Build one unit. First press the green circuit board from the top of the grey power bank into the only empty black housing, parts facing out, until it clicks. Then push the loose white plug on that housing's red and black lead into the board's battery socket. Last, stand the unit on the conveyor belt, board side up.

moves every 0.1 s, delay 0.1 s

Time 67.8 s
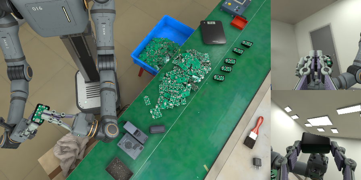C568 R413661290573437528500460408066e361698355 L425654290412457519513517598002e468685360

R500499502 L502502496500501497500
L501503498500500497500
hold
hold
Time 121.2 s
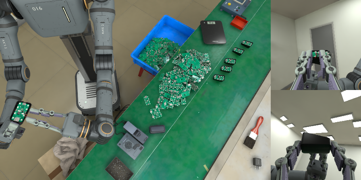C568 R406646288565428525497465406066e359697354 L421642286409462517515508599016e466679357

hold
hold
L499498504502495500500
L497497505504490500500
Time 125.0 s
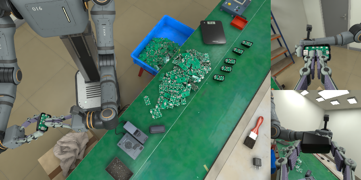C568 R408679286590473533523466409066e353693349 L420676288401511497499518598002e467693368

R500503501
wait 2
L500498502
L500497503
hold
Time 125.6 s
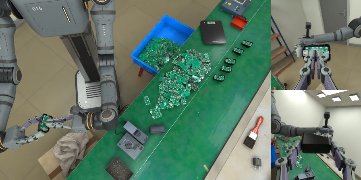C568 R408680286591476533524465409066e353692349 L420677288401513498500521598002e467693367

L500498503
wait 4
L500498502
L500497503
hold
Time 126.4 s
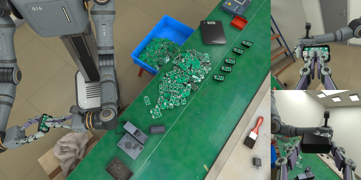C568 R408680286591476533524465410066e353692349 L420677289401513497500521598002e466693368

hold
hold
L500500502
L499500501
L499501501
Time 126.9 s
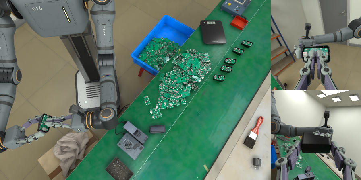C568 R408680286591476533524465410066e353692349 L419676289401514497500521598002e466693368

hold
hold
L500499502
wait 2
L500498503
L499497503
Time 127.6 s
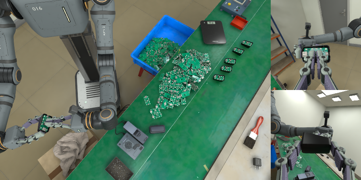C568 R408680286591476533524465409066e352692349 L419677289401513497500521598002e466693368

L499497503
hold
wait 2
L500497502
hold
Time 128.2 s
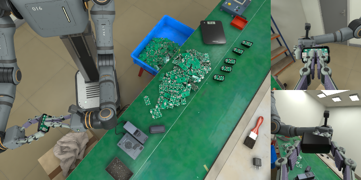C568 R408680286591476533524465410066e353692349 L419676289401514497500521598002e466693368

L500496503
hold
hold
hold
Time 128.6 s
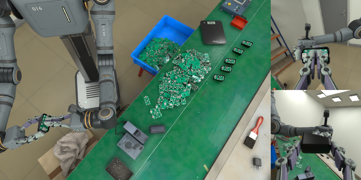C568 R408680286591476533524465410066e353692349 L419676289401514497500521598002e465693368

L500497502
hold
L500496502
hold
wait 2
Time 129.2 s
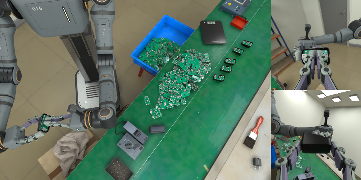C568 R408680286591476533524464410066e353692349 L418675289401514497500521598002e465693368

L499498503
L498498503
hold
hold
hold
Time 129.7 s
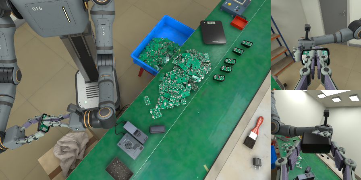C568 R408680286591476533524464410066e353692349 L418675289401514497500521598002e465694368

L499498503
L498497503
hold
hold
hold
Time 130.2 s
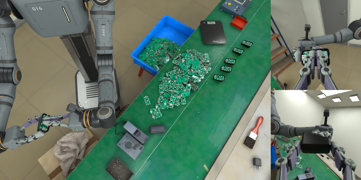C568 R407680286591475534524464410066e353692349 L418675290401514497500521598002e465694368

L503500501
L507503499
hold
L506502500
hold
